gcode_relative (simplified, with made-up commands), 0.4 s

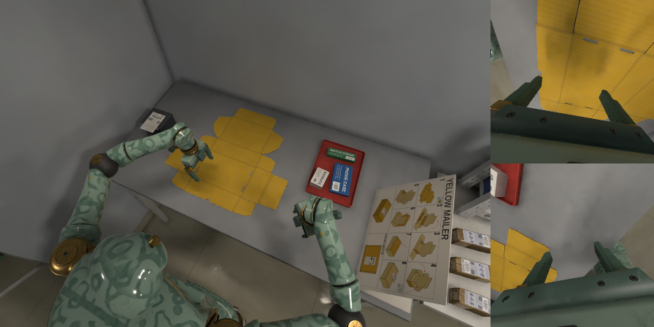R 538 -312 127, 9 13 -99, -74 -65 -15, 80. L 606 141 100, -1 -27 -96, 100 1 -1, 110. Base. Camera 213 -281 1029, 45 25 -86, 43 -90 -4

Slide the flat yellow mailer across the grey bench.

T1 G91 G1 X-0.8 Y0.3 Z-28.4 A-0.1 B-0.2 C0.0 S80.2
T2 G91 G1 X-1.1 Y-0.1 Z-27.7 A-0.2 B-0.5 C0.1 S110.0
